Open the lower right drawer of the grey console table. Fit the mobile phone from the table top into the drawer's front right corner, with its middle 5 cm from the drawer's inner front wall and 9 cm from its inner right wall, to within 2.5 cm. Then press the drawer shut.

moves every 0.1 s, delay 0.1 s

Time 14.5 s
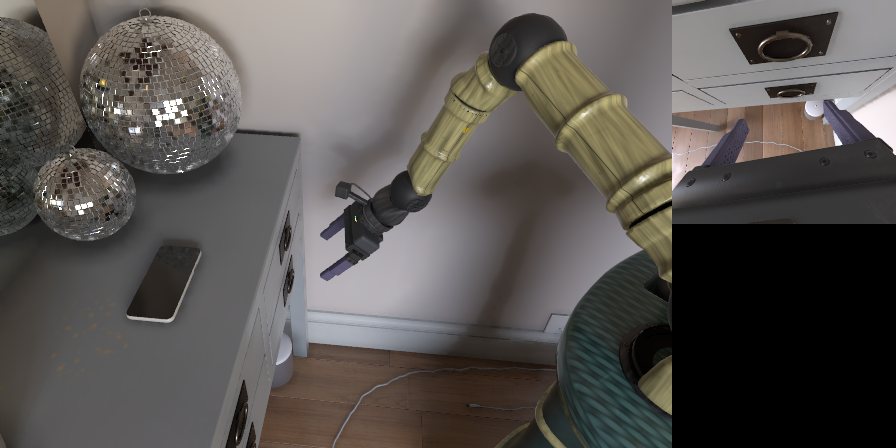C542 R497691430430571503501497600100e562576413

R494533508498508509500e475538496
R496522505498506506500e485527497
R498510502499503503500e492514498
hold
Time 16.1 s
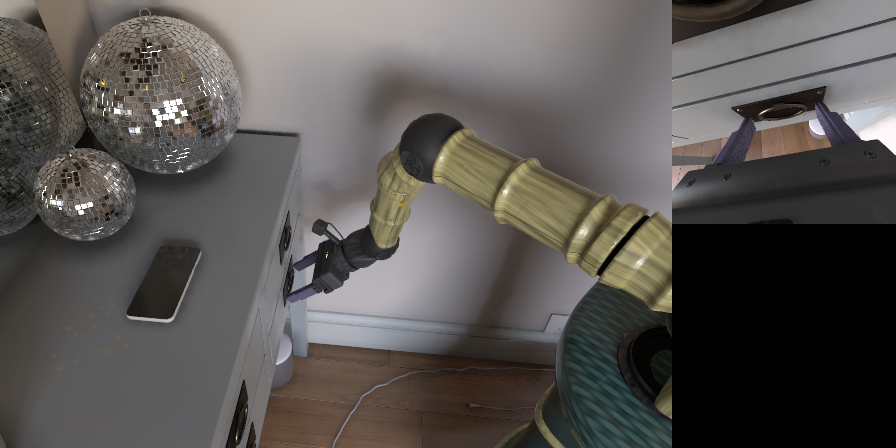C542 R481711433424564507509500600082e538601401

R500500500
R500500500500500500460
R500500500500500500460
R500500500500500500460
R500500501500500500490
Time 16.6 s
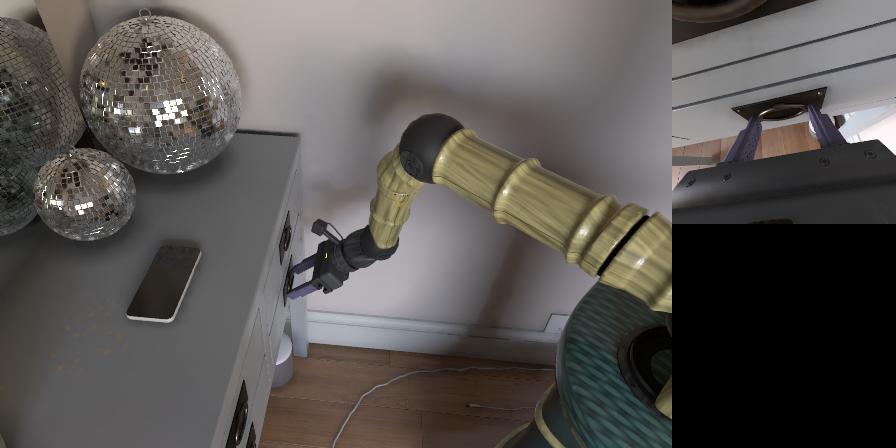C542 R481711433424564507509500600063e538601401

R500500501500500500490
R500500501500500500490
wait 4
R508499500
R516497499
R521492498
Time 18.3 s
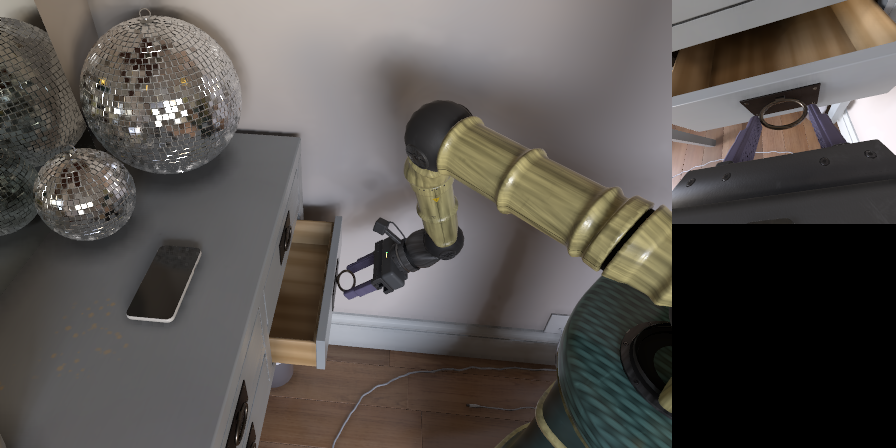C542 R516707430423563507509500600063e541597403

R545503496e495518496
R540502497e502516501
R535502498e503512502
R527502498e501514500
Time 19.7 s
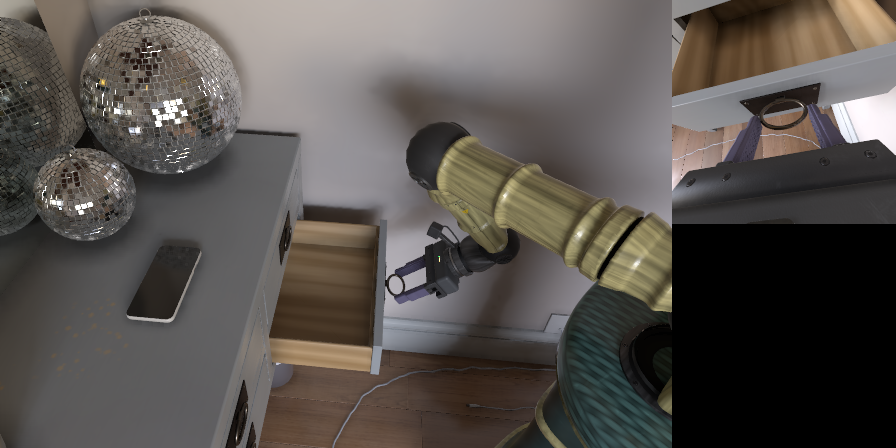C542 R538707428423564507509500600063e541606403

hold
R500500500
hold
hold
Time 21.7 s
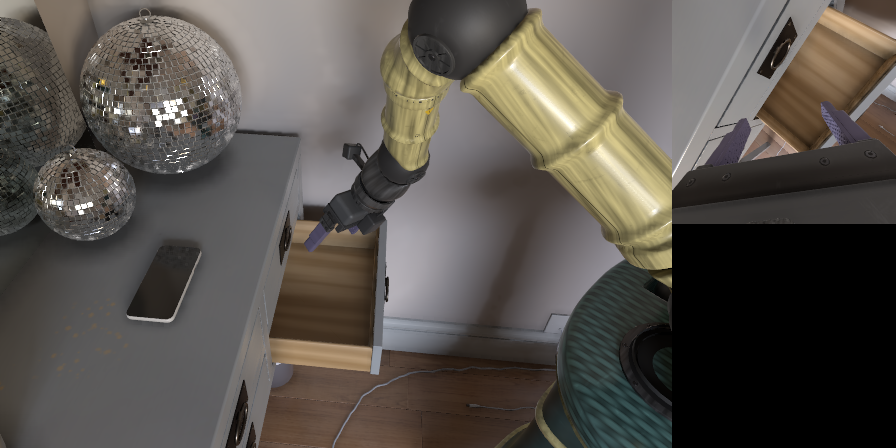C542 R498655412458589519574522563095e534536358

R477484492496508497500e499494485
R477486489496508497503e485504471
R474486488495509496500e477511461
R471485486494511495500e476516460
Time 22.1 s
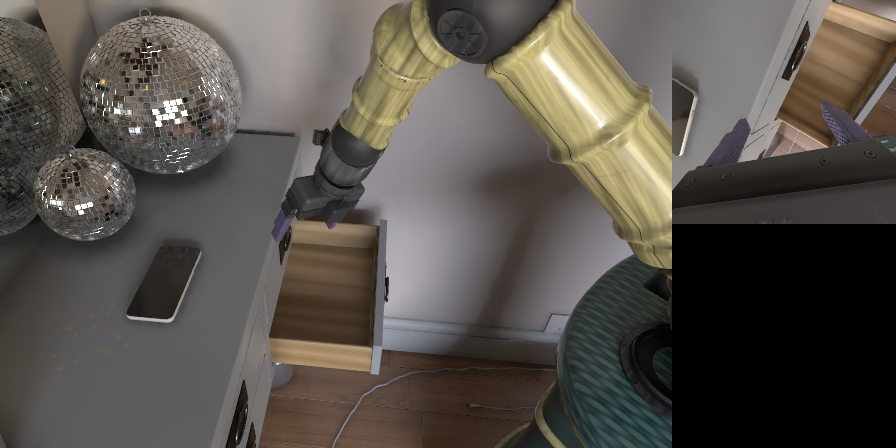C542 R488648408465592518583521552098e530537347

R468485484494512494500e477519462
R462485481494514494500e476524466
R457485478493515493503e477529472
R456487477492515493500e479532483
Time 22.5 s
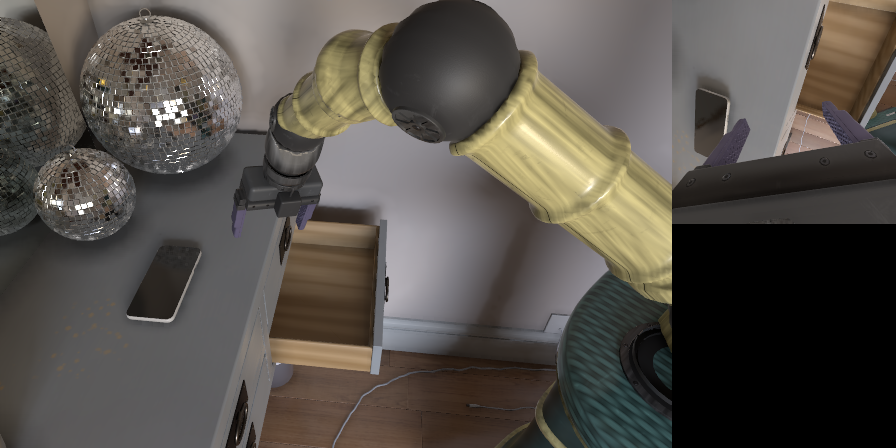C542 R472641400478596515593516533101e520547332

R456490476492515493500
R458493477493515494500
R460495478494514495503
R466496481495511496500
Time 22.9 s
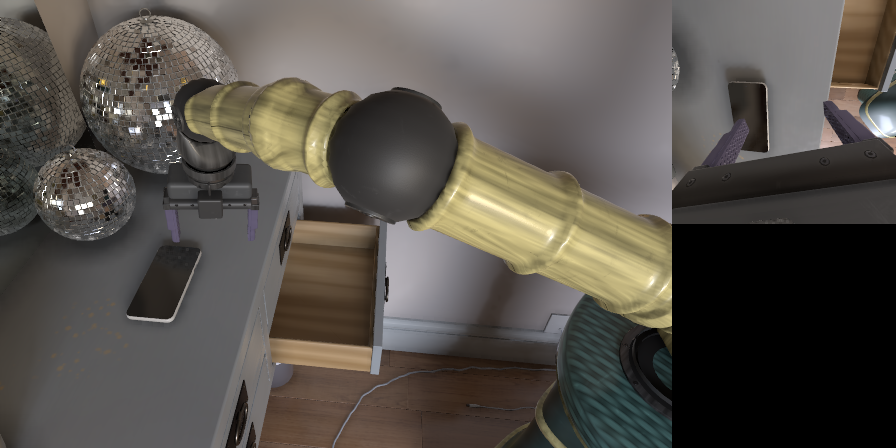C542 R453637390491599509599508510104e512562332

R472498484495509497500
R475499486495508497500
R479499488496506498500
R483499491497504499500
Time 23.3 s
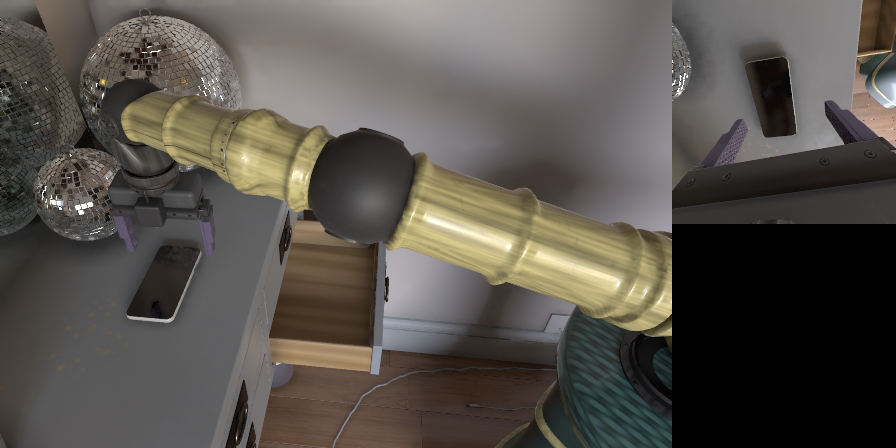C542 R441636382498600503600502495104e509574342

R487499492498504499500
R493500495498503499500
hold
R499500500
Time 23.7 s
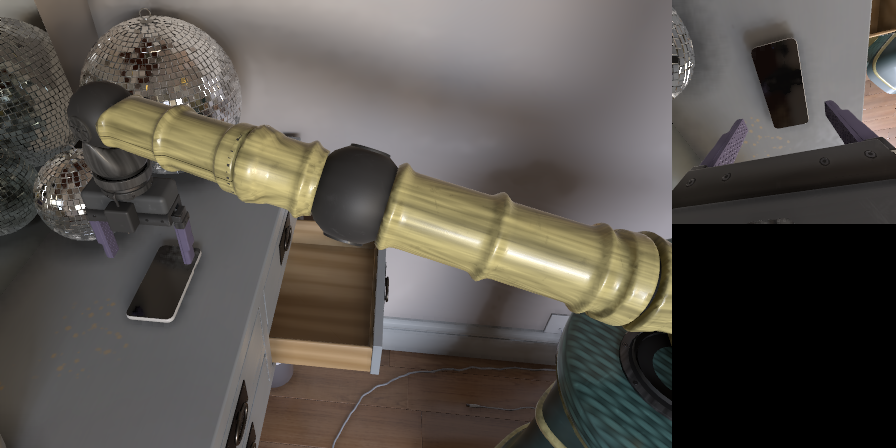C542 R436636380500600500600500490104e509583351

hold
R500500501
hold
hold
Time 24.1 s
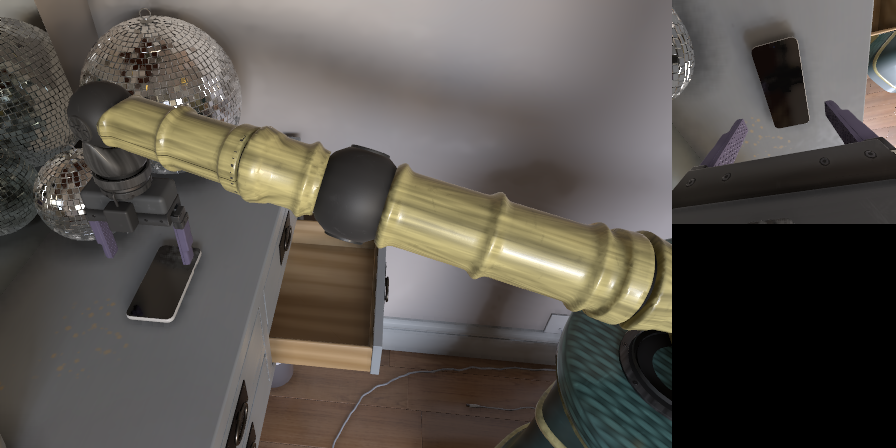C542 R436636380500600500600500490104e509583351

R501509504500500500497
R503519507500500500490
R504527507
R504529506500500500497
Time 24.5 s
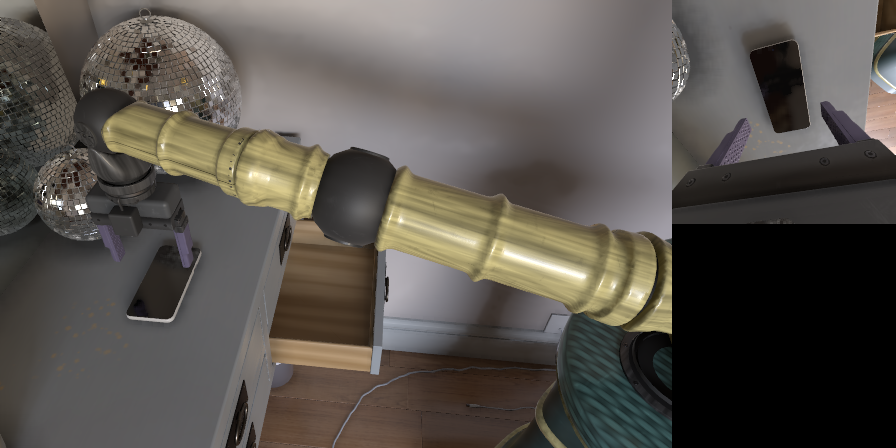C542 R437642382500600500600500490094e508584349

R502527504
R501522502
R500515501
R500508500
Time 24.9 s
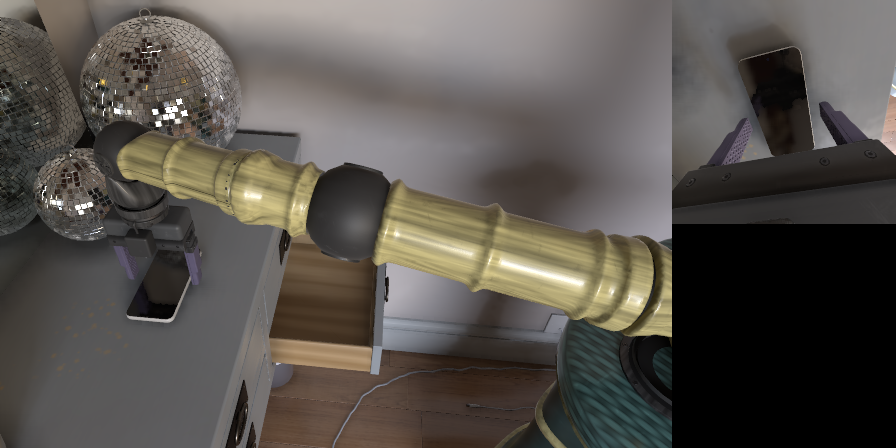C542 R438653383500600500600500490091e508588348

R500504500
hold
hold
R501499500500500500460
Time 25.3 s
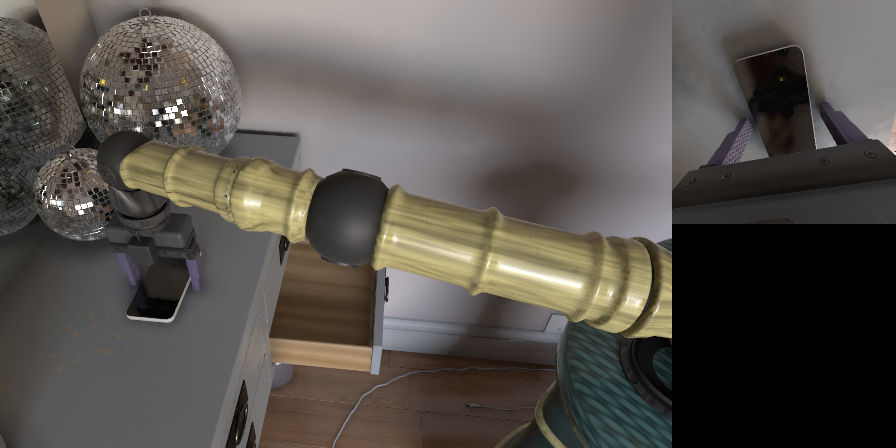C542 R438654383500600500600500491091e508588348

R501499500500500500460
R500500500500500500460
R500500501500500500490
R500500500500500500490
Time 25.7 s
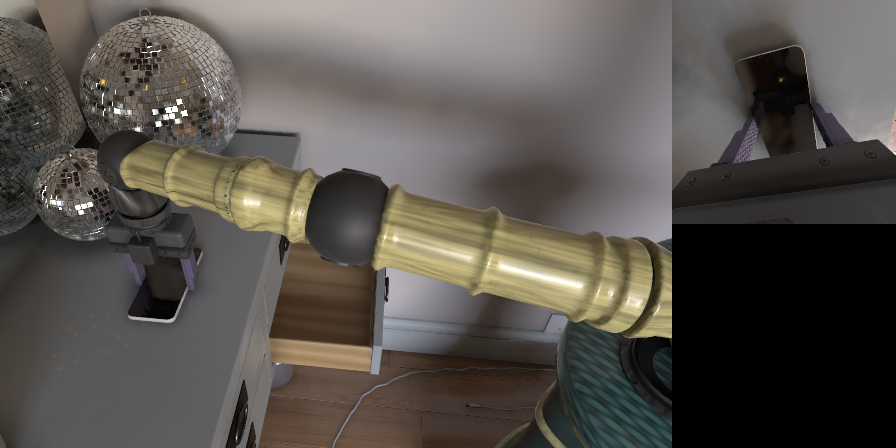C542 R438654383500600500600500491073e508588348

R500500500500500500490
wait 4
R502489501
R506478502
R515473504e502470481
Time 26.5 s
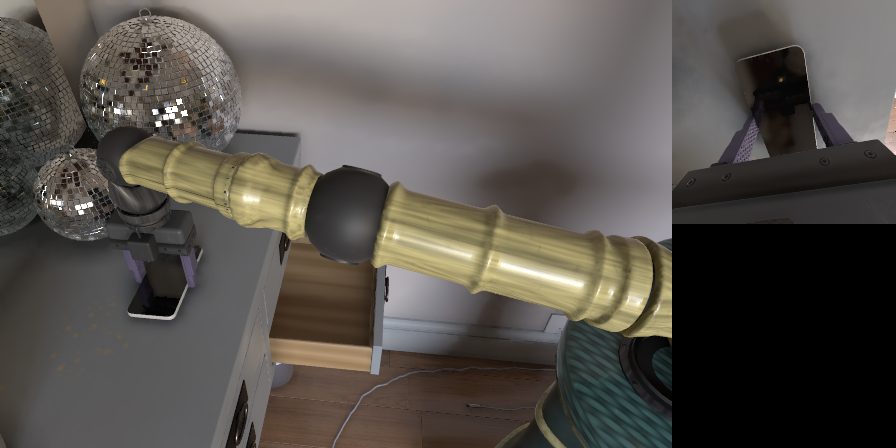C542 R439650383500600500600500491073e508584347

R525475507e504464474
R533479510
R541485512
R547489513
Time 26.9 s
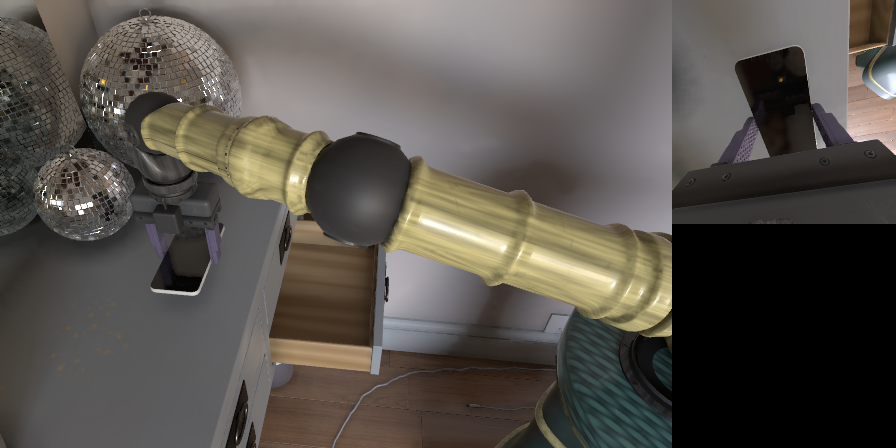C542 R453641388500600500600500490073e511567336

R548490514
R547492516e511474493
R546496519
R544501523501500500500
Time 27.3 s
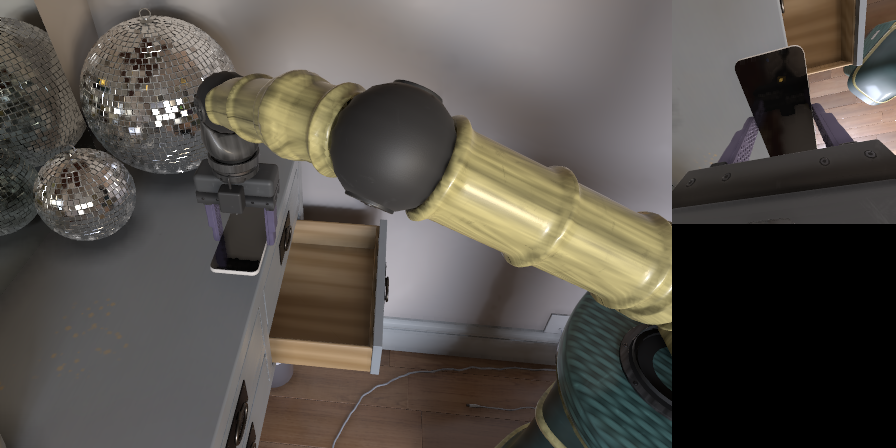C542 R474638395500600500600500491073e516554333

R542506528
R538512531
R533518533e501506525
R527522535
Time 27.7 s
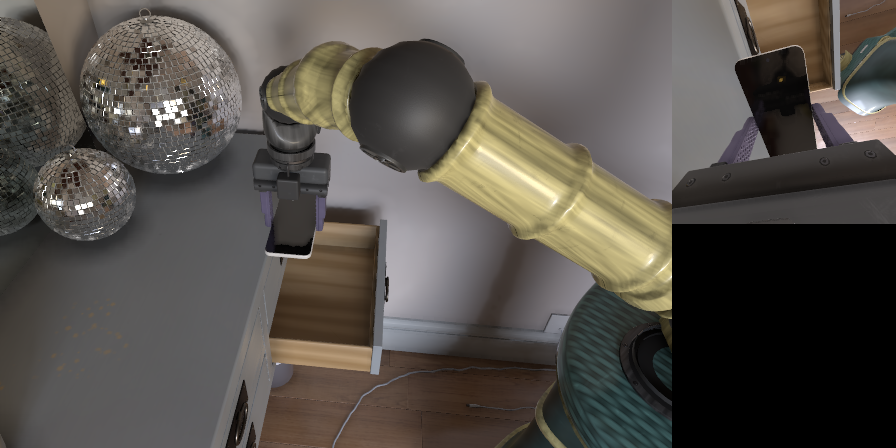C542 R491644408500600500600500491073e518552342

R523526536
R519528537
R515530536
R513531536
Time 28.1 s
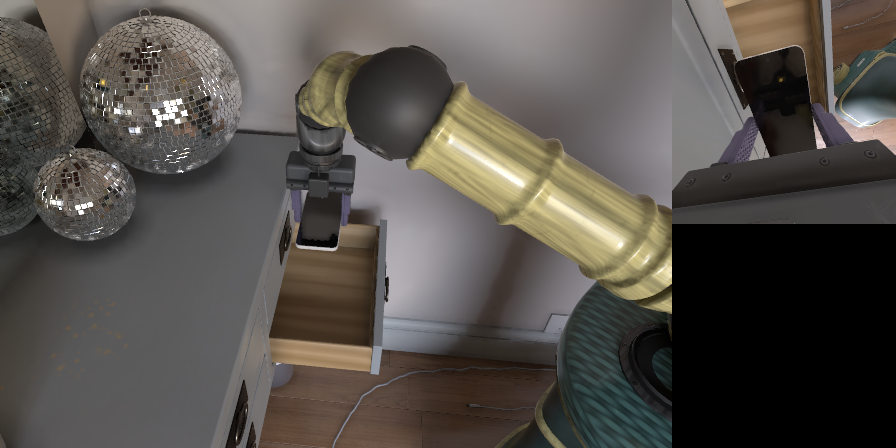C542 R500657424500600500600500491073e518561357

R513532536
R513533535
R512534534e505534531
R510536528
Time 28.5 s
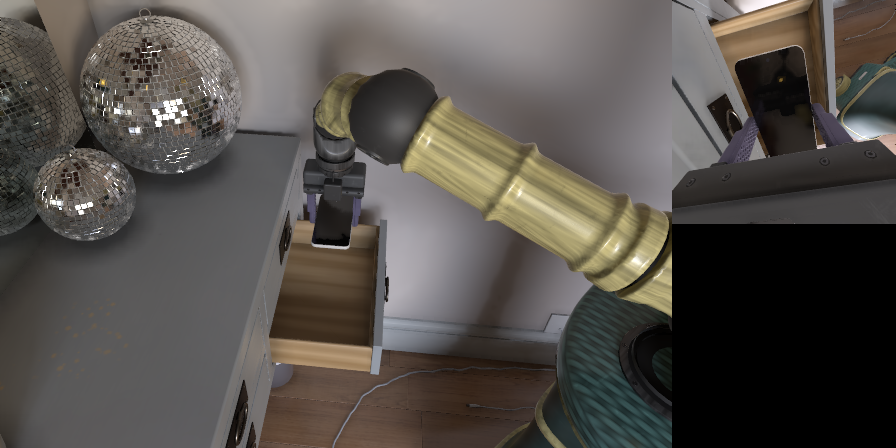C542 R505672440500600500600500491073e520575373

R507539520
R504536512
R501527506
R500516502
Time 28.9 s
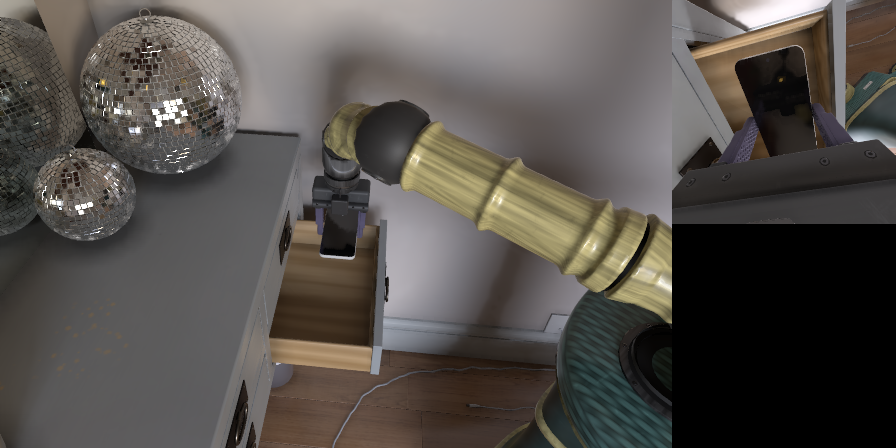C542 R507687446500600500600500491073e522588381

hold
hold
hold
hold
R501511500
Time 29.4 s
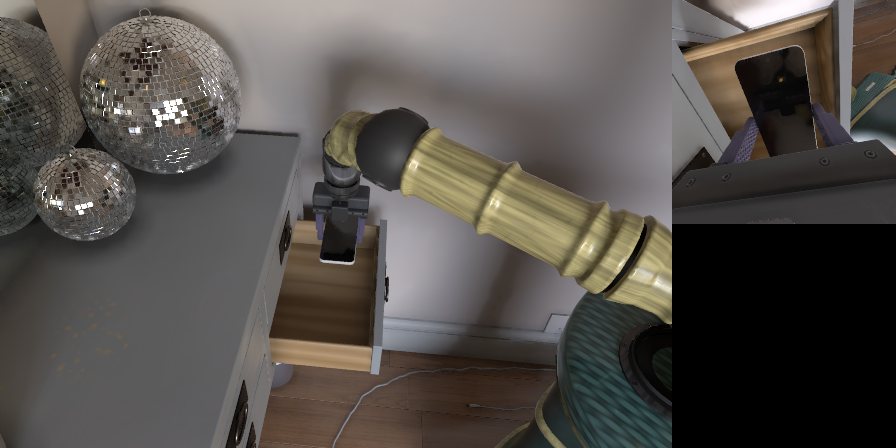C542 R507689446500600500600500491073e522589381

R501524500
R501534500
R501538500
R503539500e504532506
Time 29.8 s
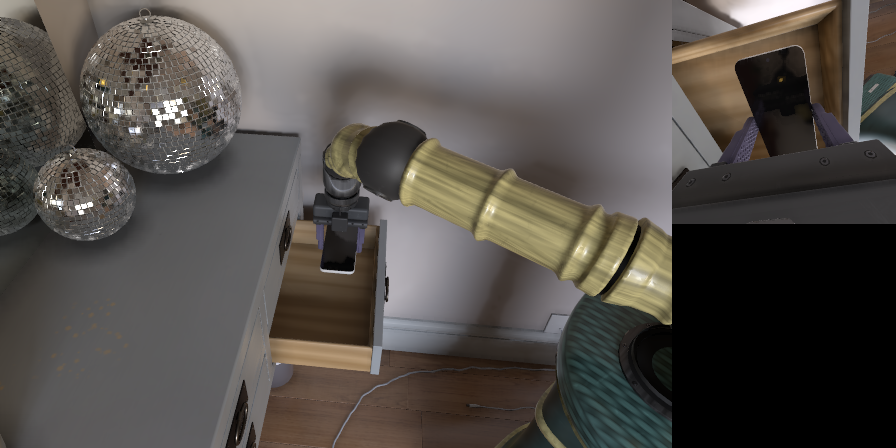C542 R507701446500600500600500491073e523599384

R504535501e505530505
R506529502e506525505
R507523503
R505516502
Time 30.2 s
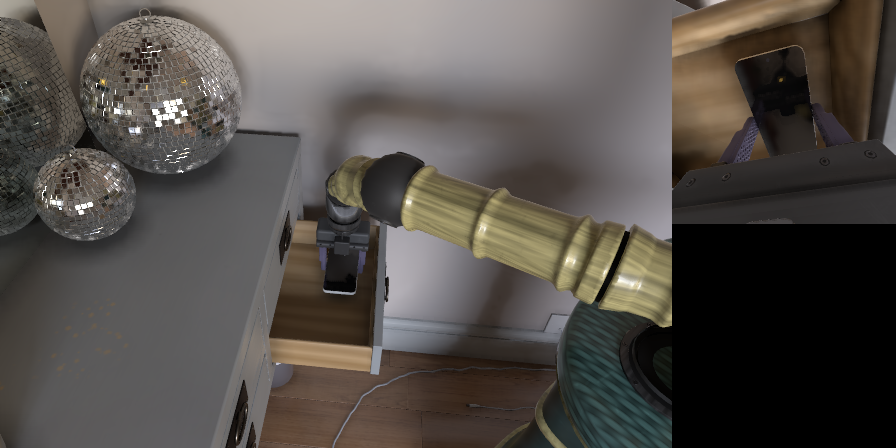C542 R510716447500600500600500491073e526611386

R502510500
R500504500
hold
hold
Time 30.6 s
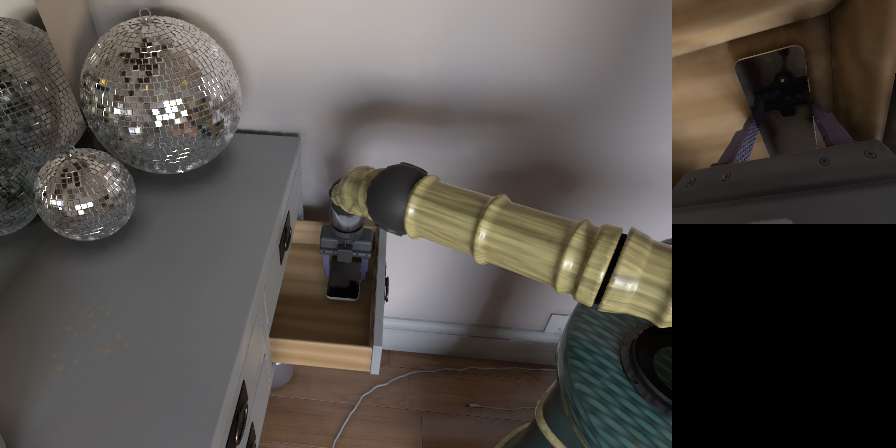C542 R511719447501600500600499491073e526613387

R500499500500500500500
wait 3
R500500500500500500510
hold
hold
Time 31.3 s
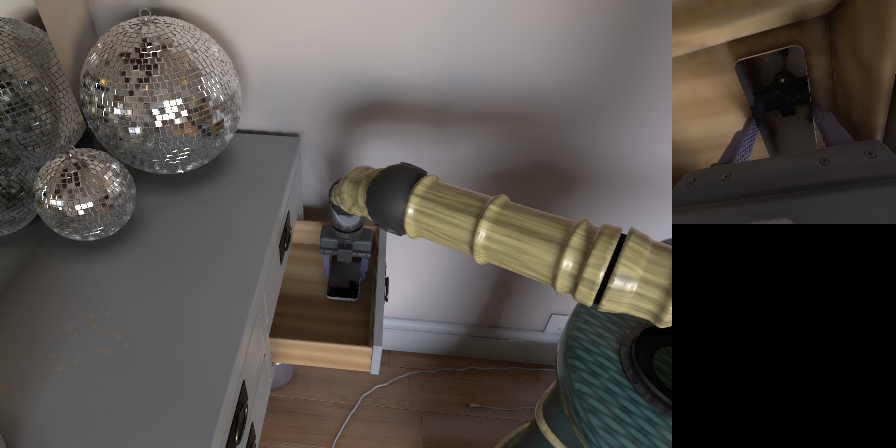C542 R511719447501600500600499491083e526613387

hold
R500496500
R498486500
R497473500500500501497
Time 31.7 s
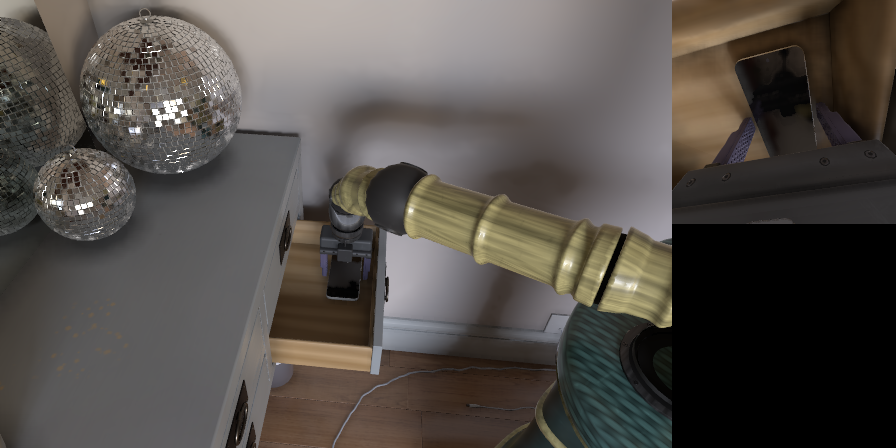C542 R511718447501600500600499491083e526611386

R499460500501500503500
R503453500501500506491
R509451501501500509500e504444501
R517455501501500512481e513444507
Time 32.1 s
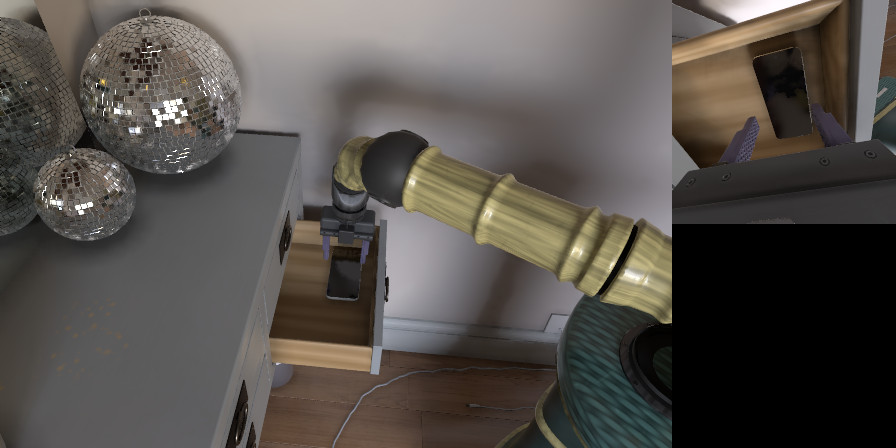C542 R511700448493600501599507491071e525590386

R527467500501500516500e526449518
R534480499501500517479
R539491499501500517500
R541498498501499518480
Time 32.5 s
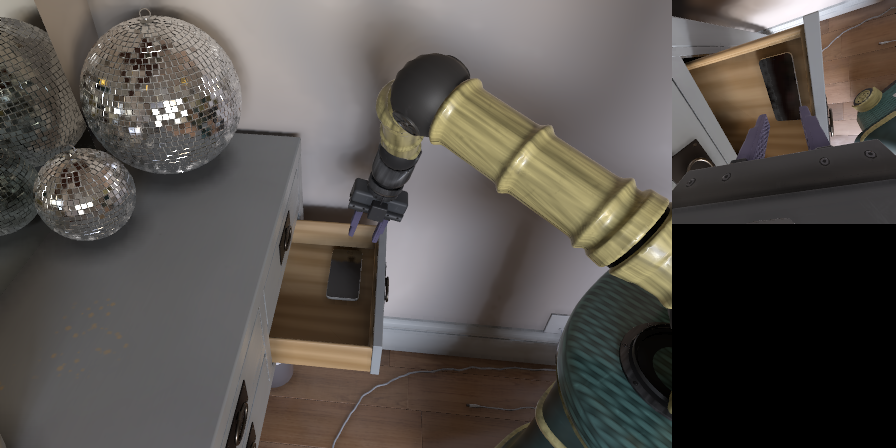C542 R523687447469595503595531491030e540571396

R539503499502499518500
R533510499502500518489e541511531
R520524499502500517500e529531527
R508535500502500517500e513550520
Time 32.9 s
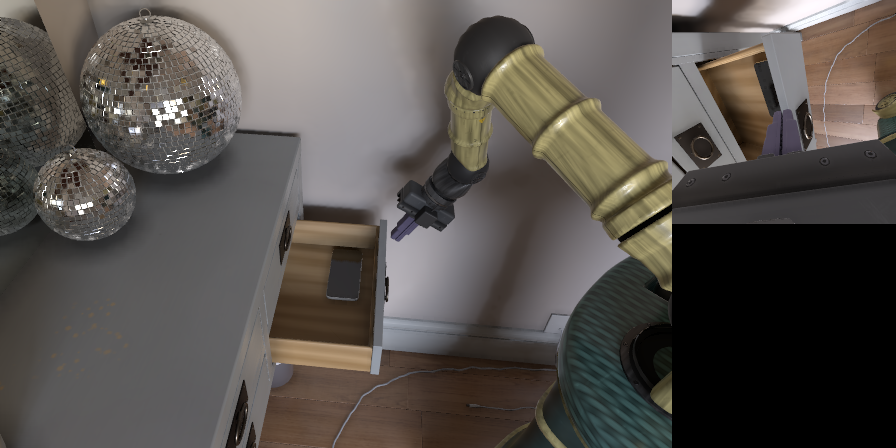C542 R539691447445583505583556492000e558575410

R497539502502500516500e502558512
R489534502501500513500e497553505
R485521501501500510500
R482508501501500507500e494520498
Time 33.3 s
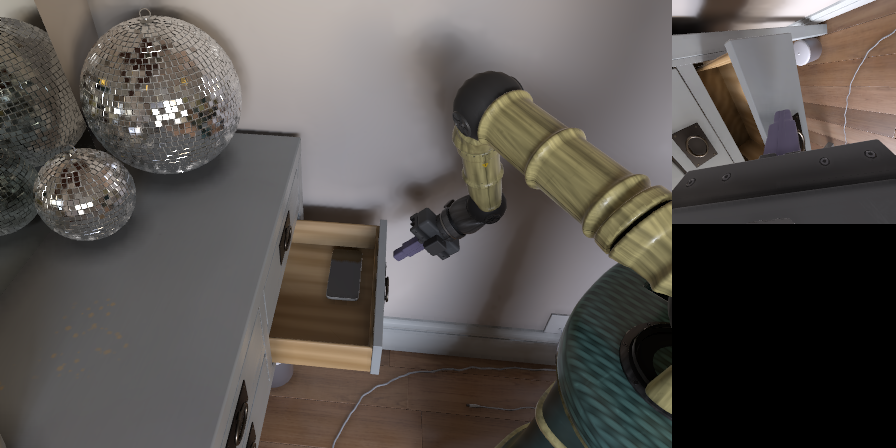C542 R537706447428569506569572493000e558597414

R481502502501500504500
R476500502500500502500
R466500503
R459500504
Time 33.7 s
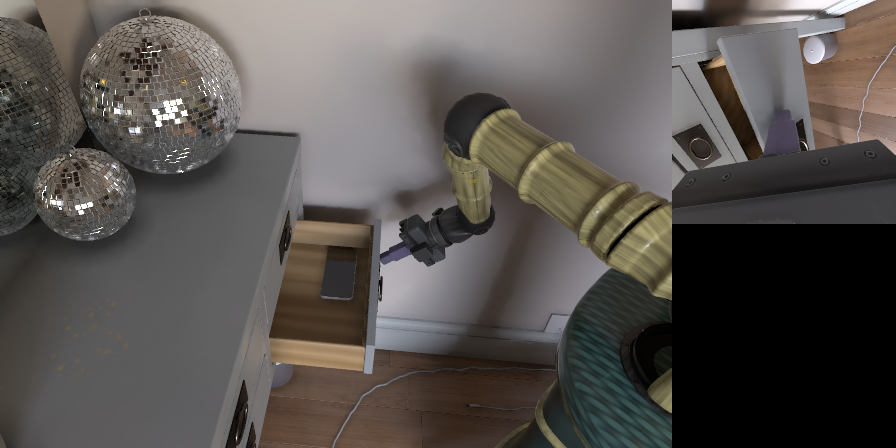C542 R527707448424565507564576494000e554599412

R456500504
R456500503
R457499503
R458499503
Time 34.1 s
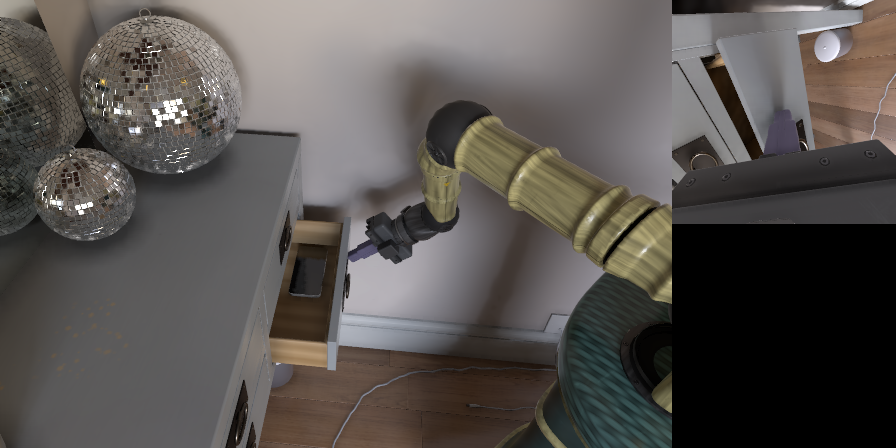C542 R509707450424565507565576494000e546601407

R461499503
R466499503
R471499502
R476499502
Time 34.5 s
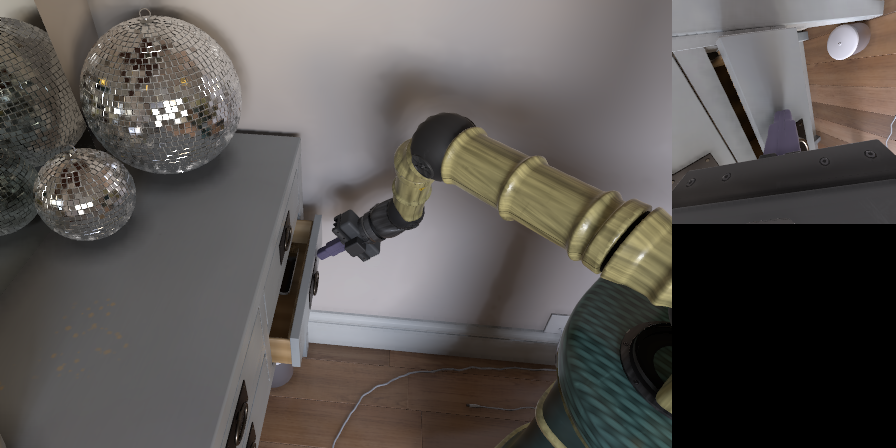C542 R493707451424565507565576494000e542604403

R481499501
R486499501
R488499501
R491499500
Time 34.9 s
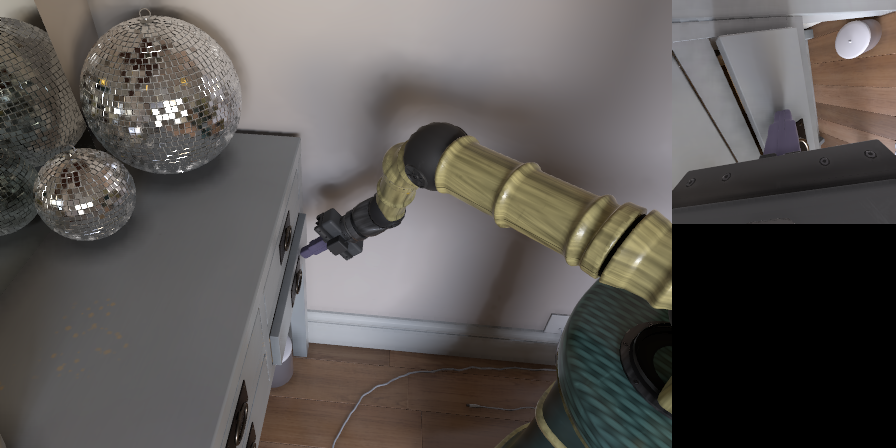C542 R485707452424565507565576494000e540606402

R493499500
R494499500
R495499500
R496499500
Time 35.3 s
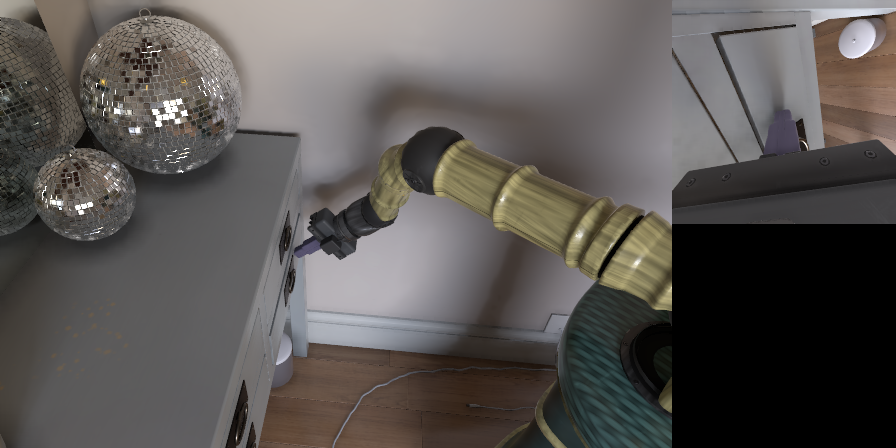C542 R482707452424565507565576494000e539607401

R497499500
hold
hold
R507497499
R518493498500500501526
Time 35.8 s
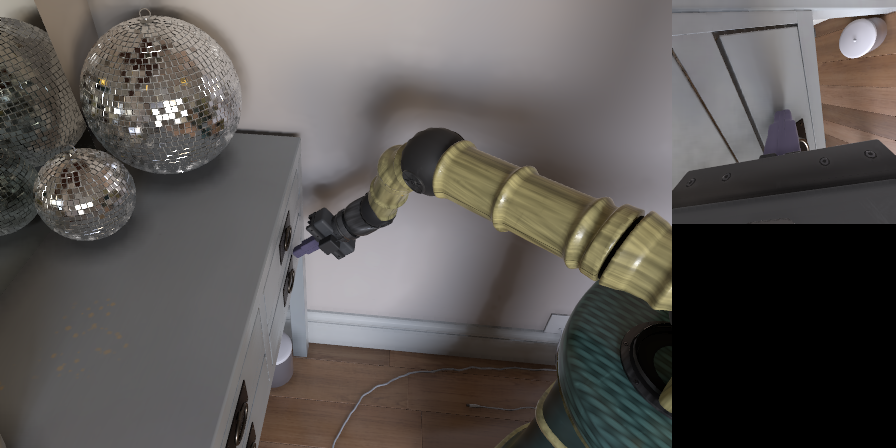C542 R482707452424565507565576494000e540606401

R531488498
R537483497500500500540
R538480496500499500530
R535480496500499500523
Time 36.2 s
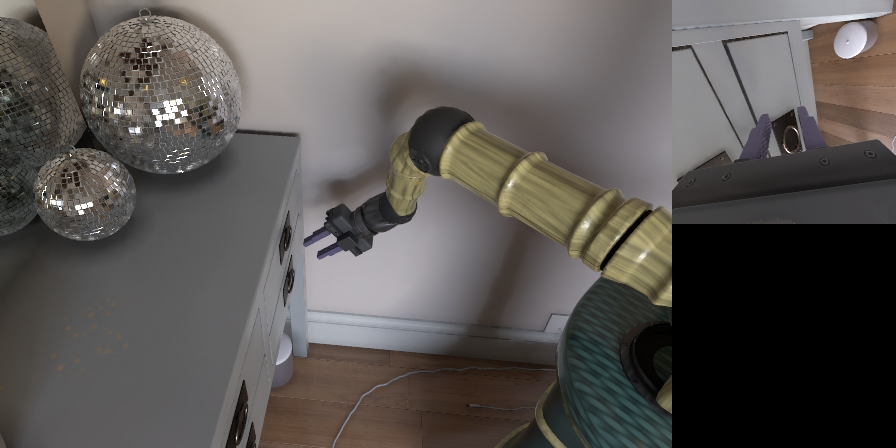C542 R495701451424564508564577494056e543595405

R527484497
R518489499
R510495499
hold
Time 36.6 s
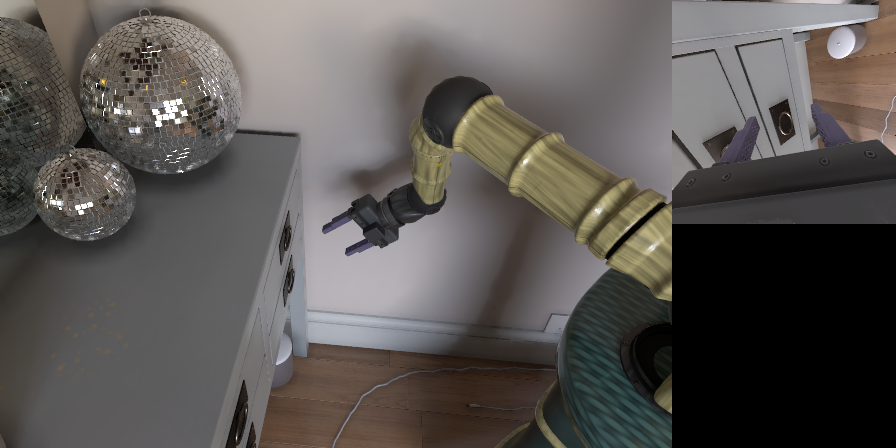C542 R506695450424564507564577494070e546589406

hold
hold
hold
hold
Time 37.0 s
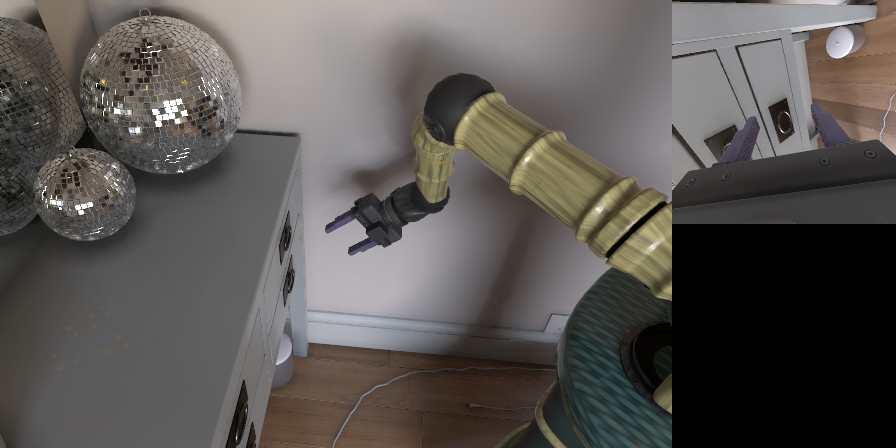C542 R506695450424564507564577494070e546589406

hold
hold
hold
hold
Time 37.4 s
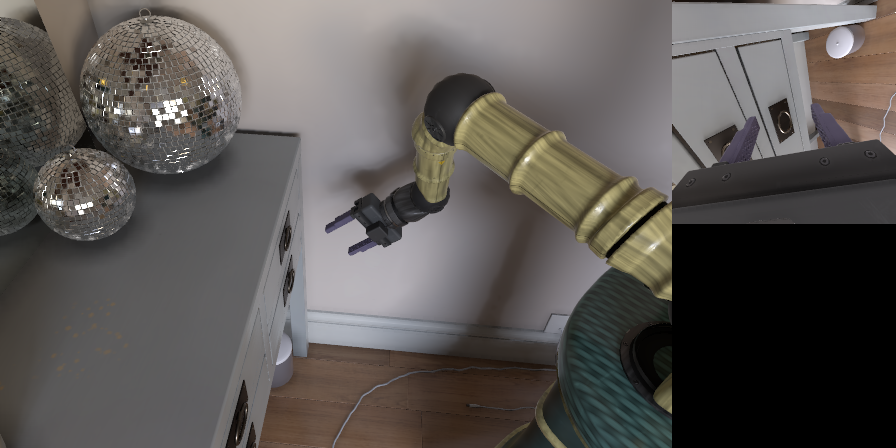C542 R506695450424564507564576494070e546589406

done
